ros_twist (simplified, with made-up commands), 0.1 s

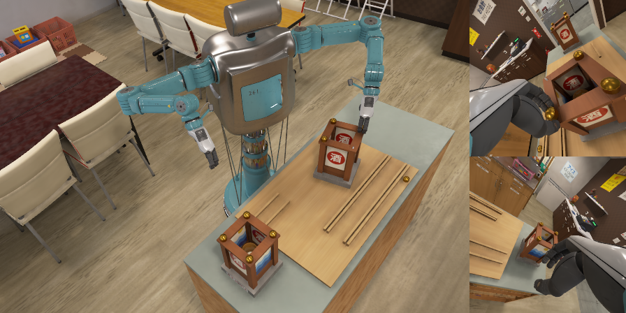R 400 -360 1155, 0 1 -100, 100 0 0, 35, tips 15 22 124, 24 72 125, 7 71 125. L 449 297 1054, -1 0 -100, -78 62 1, 28, tips 15 -27 124, 24 -70 125, 6 -70 125. Base. Camera 1278 -567 2101, -65 22 -73, 42 90 -10

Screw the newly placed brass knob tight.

right_twist: {linear: {x: 0.000, y: 0.000, z: 0.000}, angular: {x: 0.00, y: 0.00, z: 0.00}}
right_gripper: {position: 0.035}
right_thumb: {thumb_x: 0.000, thumb_y: 0.000, thumb_z: 0.000}
right_index: {index_x: 0.000, index_y: 0.000, index_z: 0.000}
right_middle: {middle_x: 0.000, middle_y: 0.000, middle_z: 0.000}
left_twist: {linear: {x: -0.008, y: -0.007, z: -0.001}, angular: {x: -0.02, y: 0.01, z: 1.54}}
left_gripper: {position: 0.026}
left_thumb: {thumb_x: 0.000, thumb_y: 0.021, thumb_z: 0.017}
left_index: {index_x: 0.000, index_y: 0.000, index_z: 0.000}
left_middle: {middle_x: 0.000, middle_y: 0.000, middle_z: 0.000}
cmd_vel: {linear: {x: 0.000, y: 0.000}, angular: {z: 0.00}}
